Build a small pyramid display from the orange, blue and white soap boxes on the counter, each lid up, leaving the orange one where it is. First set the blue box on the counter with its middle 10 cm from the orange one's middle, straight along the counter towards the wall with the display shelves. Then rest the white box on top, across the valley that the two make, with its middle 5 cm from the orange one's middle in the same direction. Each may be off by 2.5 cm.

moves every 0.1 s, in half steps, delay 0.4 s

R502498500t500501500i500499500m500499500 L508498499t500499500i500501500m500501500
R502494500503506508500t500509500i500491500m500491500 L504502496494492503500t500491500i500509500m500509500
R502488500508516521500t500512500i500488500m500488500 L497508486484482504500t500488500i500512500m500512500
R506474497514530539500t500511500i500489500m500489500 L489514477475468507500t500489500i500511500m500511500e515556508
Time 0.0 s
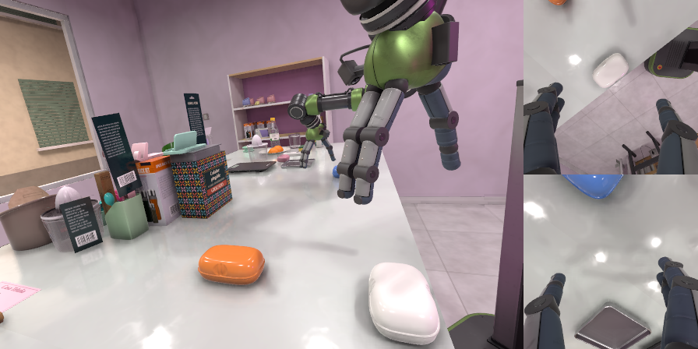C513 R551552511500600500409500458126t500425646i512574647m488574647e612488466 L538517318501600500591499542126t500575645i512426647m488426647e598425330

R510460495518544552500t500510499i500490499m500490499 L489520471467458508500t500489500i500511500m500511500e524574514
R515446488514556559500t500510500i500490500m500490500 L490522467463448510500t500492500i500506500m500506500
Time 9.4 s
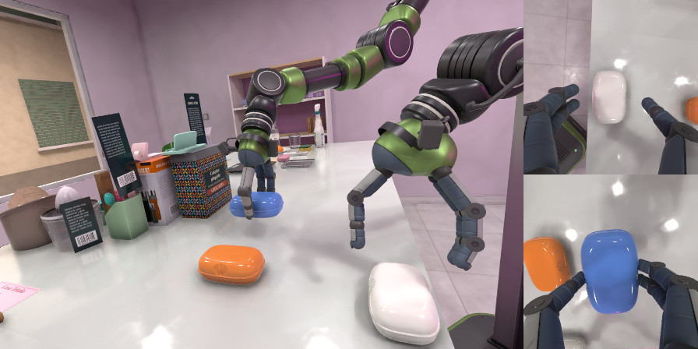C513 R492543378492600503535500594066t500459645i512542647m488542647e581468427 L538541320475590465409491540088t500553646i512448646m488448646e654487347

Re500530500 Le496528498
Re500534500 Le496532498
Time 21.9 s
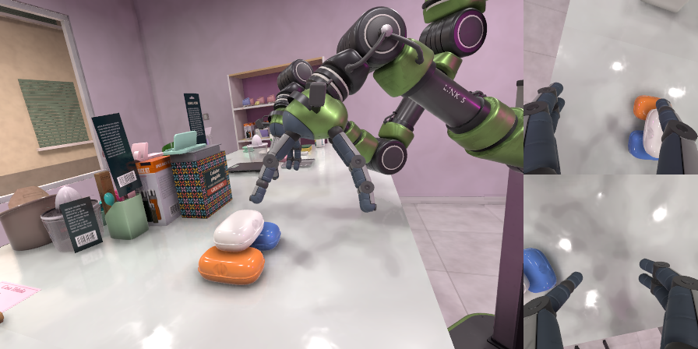C513 R510535416492600505553500585079t500451645i512548647m488548647e585539441 L514527334481590461404490525126t500575646i512426647m488426647e615525352

hold
hold
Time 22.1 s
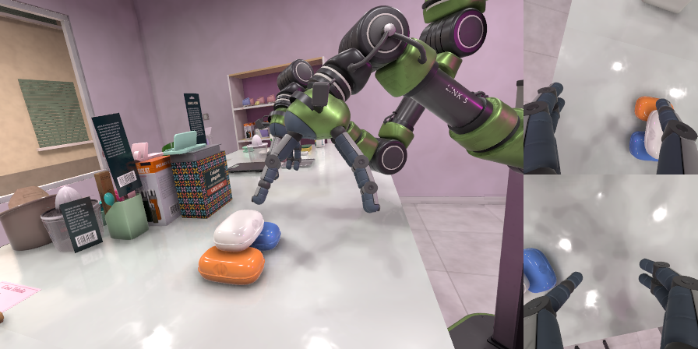C513 R510535416492600505553500585079t500451645i512548647m488548647e585539441 L514527334481590461403490524126t500575646i512426647m488426647e615525352

hold
hold
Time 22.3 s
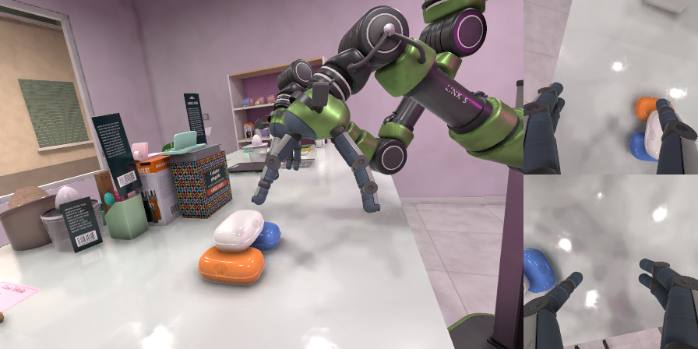C513 R510535416492600505553500585079t500451645i512548647m488548647e585539441 L514527334481590461403490524126t500575646i512426647m488426647e615525352

hold
hold
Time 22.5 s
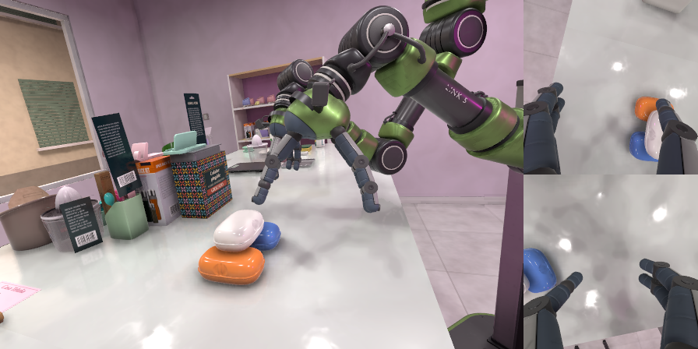C513 R510535416492600505553500585079t500451645i512548647m488548647e585539441 L514527334481590461403490524126t500575646i512426647m488426647e615525352

hold
hold
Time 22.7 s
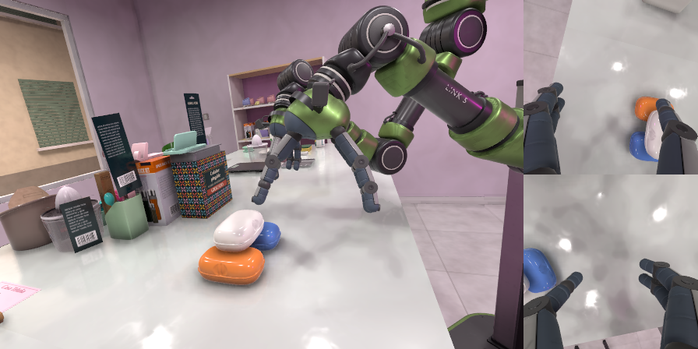C513 R510535416492600505553500585079t500451645i512548647m488548647e585539441 L514527334481590461403490524126t500575646i512426647m488426647e615525352

done
